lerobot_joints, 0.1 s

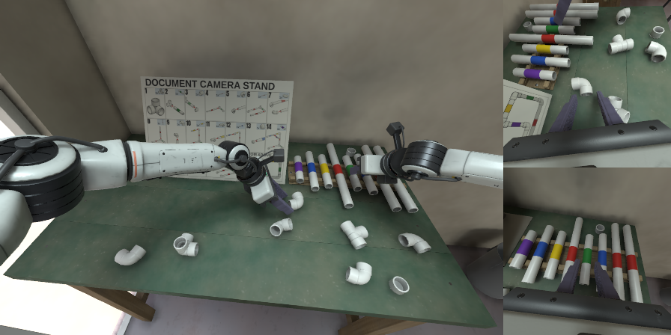R joints 85 77 -105 109 -137 50 69, 542 -445 77, 62 -17 -77, -26 -96 0, 36. L joints 87 -2 -113 65 -60 37 -38, 492 -179 37, 0 -57 -82, -100 -1 0, 48. Torso joints 384. Base. Head -10 44. Camera 151 -14 537, 71 -12 -69, -17 -98 0
{"right_j1.pos": 85.0, "right_j2.pos": 77.5, "right_j3.pos": -105.5, "right_j4.pos": 109.3, "right_j5.pos": -137.2, "right_j6.pos": 49.7, "right_j7.pos": 68.7, "right_grip.pos": 28, "left_j1.pos": 86.5, "left_j2.pos": -1.6, "left_j3.pos": -113.3, "left_j4.pos": 64.8, "left_j5.pos": -60.2, "left_j6.pos": 37.1, "left_j7.pos": -38.5, "left_grip.pos": 38, "t1.pos": 383.5, "forward.pos": 0.0, "left.pos": 0.0, "turn_left.pos": 0.0, "pan.pos": -10.0, "tilt.pos": 43.9}

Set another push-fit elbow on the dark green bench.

{"right_j1.pos": 85.0, "right_j2.pos": 77.4, "right_j3.pos": -105.5, "right_j4.pos": 109.3, "right_j5.pos": -137.3, "right_j6.pos": 49.8, "right_j7.pos": 68.7, "right_grip.pos": 28, "left_j1.pos": 89.7, "left_j2.pos": 3.8, "left_j3.pos": -112.5, "left_j4.pos": 71.2, "left_j5.pos": -60.0, "left_j6.pos": 38.4, "left_j7.pos": -38.6, "left_grip.pos": 38, "t1.pos": 383.6, "forward.pos": 0.1, "left.pos": 0.0, "turn_left.pos": 0.0, "pan.pos": -10.0, "tilt.pos": 43.9}
